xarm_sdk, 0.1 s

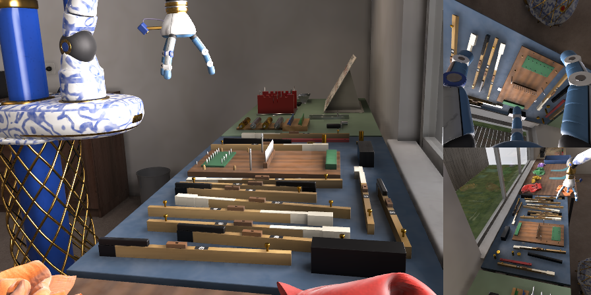R 464 -120 1064, 0 0 -100, 0 100 0, 142, tips 0 -82 147, 71 41 147, -71 41 147. Base. Camera 972 -1232 1137, -33 91 -23, 94 33 -5
arm.set_servo_cartesian([463.6, -119.8, 1064.3, 180.0, 0.0, -180.0])
arm.set_gripper_position(850)
arm.move_thumb(0.0, -81.8, 146.7)
arm.move_index(70.7, 40.8, 146.7)
arm.move_middle(-70.7, 40.8, 146.7)
base.move(0.0, 0.0, 0.0)

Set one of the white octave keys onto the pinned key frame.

arm.set_servo_cartesian([463.7, -119.7, 1064.7, 180.0, 0.0, -180.0])
base.move(1.8, 1.8, 0.1)
